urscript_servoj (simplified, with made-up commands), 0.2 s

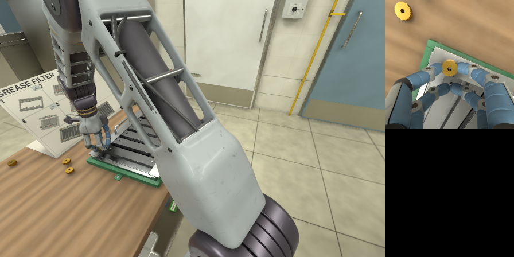R joints 1 37 97 1 46 43, 875 -3 59, 0 1 -100, 72 -69 -1, 20, tips 19 -18 146, 18 18 146, -18 7 142, -18 -7 142. Torso joints 392. Base. Camera 277 126 535, 53 -58 -62, -74 -67 0
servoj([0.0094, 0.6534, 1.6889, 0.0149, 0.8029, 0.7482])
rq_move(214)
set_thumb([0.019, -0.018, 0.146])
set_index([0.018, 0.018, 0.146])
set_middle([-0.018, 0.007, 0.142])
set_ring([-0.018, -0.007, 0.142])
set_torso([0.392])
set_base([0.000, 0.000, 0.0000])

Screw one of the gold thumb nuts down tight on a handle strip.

servoj([-0.0074, 0.6444, 1.7068, 0.0113, 0.7907, 1.3167])
rq_move(245)
set_thumb([0.019, -0.008, 0.143])
set_index([0.018, 0.004, 0.141])
set_middle([-0.018, 0.006, 0.143])
set_ring([-0.018, -0.006, 0.142])
set_base([0.000, 0.000, -0.0003])
